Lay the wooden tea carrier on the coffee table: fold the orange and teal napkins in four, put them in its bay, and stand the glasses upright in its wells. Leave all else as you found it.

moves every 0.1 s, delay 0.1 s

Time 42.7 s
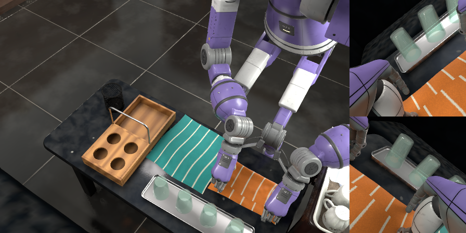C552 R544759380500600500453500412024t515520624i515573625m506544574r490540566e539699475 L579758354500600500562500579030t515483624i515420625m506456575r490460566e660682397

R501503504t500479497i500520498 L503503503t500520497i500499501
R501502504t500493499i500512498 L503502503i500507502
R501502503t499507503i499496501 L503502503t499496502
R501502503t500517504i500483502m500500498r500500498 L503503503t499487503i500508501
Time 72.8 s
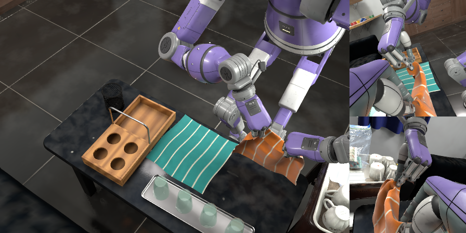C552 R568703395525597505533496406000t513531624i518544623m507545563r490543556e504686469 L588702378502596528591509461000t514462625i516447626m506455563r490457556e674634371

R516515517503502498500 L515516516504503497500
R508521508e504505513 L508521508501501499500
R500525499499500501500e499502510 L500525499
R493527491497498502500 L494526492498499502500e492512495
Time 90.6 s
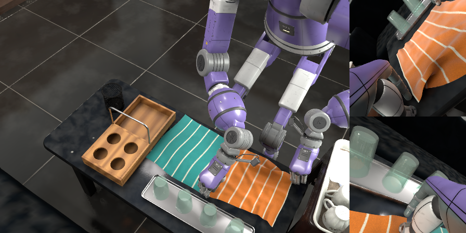C552 R532758372495600495426493433005t514532625i516561625m507544574r490540566e535695463 L608758385519597486556501583005t514467624i515439625m507456574r490460566e679675422

L502504500
Lt501502500
Li500500501
R499499500t501497500i499504500 L502499500t501507501i499495501
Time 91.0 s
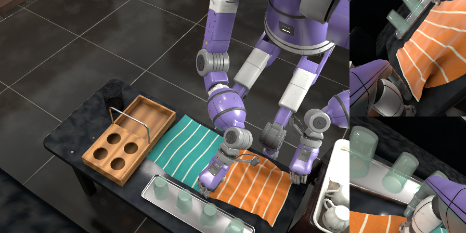C552 R532758372496600495426493433005t514532625i516561625m507544574r490540566e535695463 L608758385520597486556500583004t514467624i516439625m507456574r490460566e679675422

R499485501t501490499i499509500 L502486500t501514500i499487500
R504471503500498500500t501484499i500514500 L497472496500500501500t501516500i500482500
R514468513501494500500t500485500i500514500 L488467486502501504500t500513500
R522474522502490499500e493505521 L479473477505502506500t500507500i500493500
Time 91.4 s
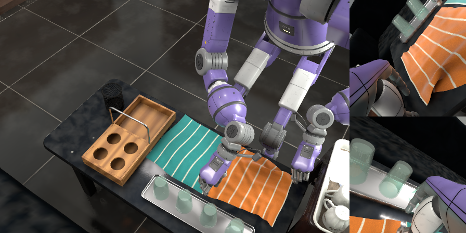C552 R533750373496600495427493432022t516521624i515572625m507544574r490540566e534696465 L608751384518597487557501582026t516481624i515425626m507456574r490460566e681672421

R528483528503487499500e492504524 L473481470506503508500i500499500
R530489529503486498500t500499500 L472487469507503509500
R528493526503487498500 L476491472506502508500e491498470
R522494521503489499500 L480493477505502506500
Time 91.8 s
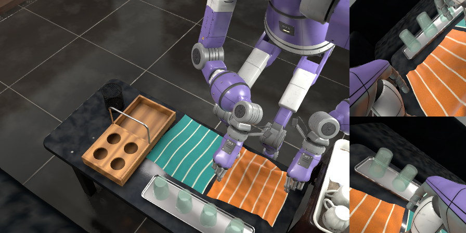C552 R545743384498600498441497419032t515514624i515579625m507544574r490540566e532698475 L596743372507600495560500580032t515485624i515421626m506456574r490460566e679671408

R517496516502492499500 L485495483503502505500
R511498511501495499500 L490497488502501504500
R506499506 L495499494
R501499502501499500500
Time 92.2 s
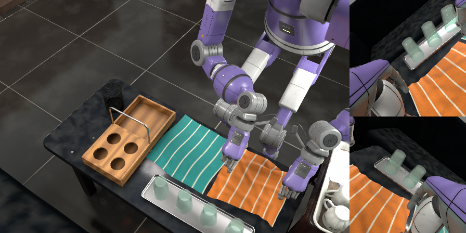C552 R552741390499600500450499413032t515514624i515579625m507544574r490540566e531698480 L590741365500600500561500579032t515486624i515421626m506456574r490460566e676671401

R500500500
hold
R500504500 L500503502
R499515501500499500500 L500514508500498500500
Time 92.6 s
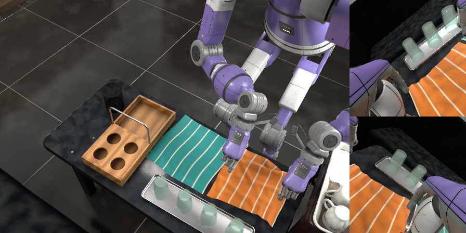C552 R552741391499600500450500413032t515514624i515579625m507544574r490540566e531698480 L590741365500600500561500579032t515486624i515421626m506456574r490460566e676671400

R498526503500497500500 L501525514500497500500
R498529504499497499500 L502529516500496500500
R499527504499497499500 L502527514500496500500
R499522502 L501522511500497500500
